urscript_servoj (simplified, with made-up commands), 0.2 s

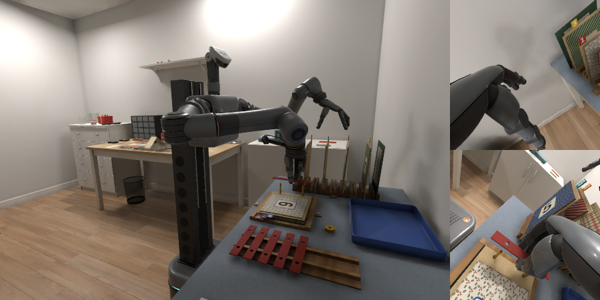R joints 36 77 -33 112 113 -72 -56, 493 -229 80, 0 0 -100, -3 100 0, 15, tips 17 31 123, 25 63 124, 6 63 124, -13 42 57. L joints 52 49 -30 117 47 -99 54, 599 154 233, 0 0 -100, -100 0 0, 96, tips 17 13 122, 29 -106 123, 6 -107 125, -18 -107 121. Torso joints 577. Base. Camera 655 -1051 348, -46 87 -19, 89 46 -3
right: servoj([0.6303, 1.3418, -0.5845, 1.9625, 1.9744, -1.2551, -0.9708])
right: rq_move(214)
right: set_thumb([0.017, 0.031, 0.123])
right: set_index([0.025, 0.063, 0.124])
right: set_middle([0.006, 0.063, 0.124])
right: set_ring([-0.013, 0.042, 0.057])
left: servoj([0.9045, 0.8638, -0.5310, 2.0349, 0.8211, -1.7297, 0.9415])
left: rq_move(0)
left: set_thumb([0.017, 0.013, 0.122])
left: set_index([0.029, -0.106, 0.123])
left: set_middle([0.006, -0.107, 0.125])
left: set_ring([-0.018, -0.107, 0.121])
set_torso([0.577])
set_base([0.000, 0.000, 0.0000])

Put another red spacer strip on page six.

right: servoj([0.6226, 1.3447, -0.5846, 1.9576, 1.9714, -1.2538, -0.9858])
right: rq_move(253)
right: set_thumb([0.018, 0.043, 0.120])
right: set_index([0.025, 0.058, 0.122])
right: set_middle([0.006, 0.058, 0.122])
right: set_ring([-0.013, 0.041, 0.058])
set_base([0.000, 0.000, 0.0003])
